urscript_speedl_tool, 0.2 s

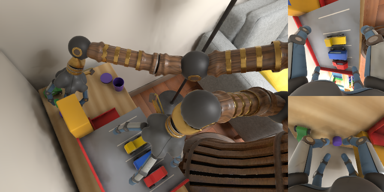R -261 777 324, -33 85 -41, 17 -38 -91, 64, tips 0 -42 179, 41 0 179, 0 41 179, -41 0 179. L 74 613 113, -29 95 -11, 37 22 90, 195, tips 0 110 179, 110 0 179, 0 -110 179, -110 0 179. Camera 1569, 10 89 44, 99 -11 0

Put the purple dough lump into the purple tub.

speedl(in_tool([-0.005, 0.027, 0.128, 0.00, 0.00, 0.00]), a=5) # right
rq_move(172) # right
set_thumb([0.000, 0.000, 0.000]) # right
set_index([0.000, 0.000, 0.000]) # right
set_middle([0.000, 0.000, 0.000]) # right
set_ring([0.000, 0.000, 0.000]) # right
speedl(in_tool([0.000, 0.000, 0.000, 0.00, 0.00, 0.00]), a=5) # left
rq_move(0) # left
set_thumb([0.000, 0.000, 0.000]) # left
set_index([0.000, 0.000, 0.000]) # left
set_middle([0.000, 0.000, 0.000]) # left
set_ring([0.000, 0.000, 0.000]) # left
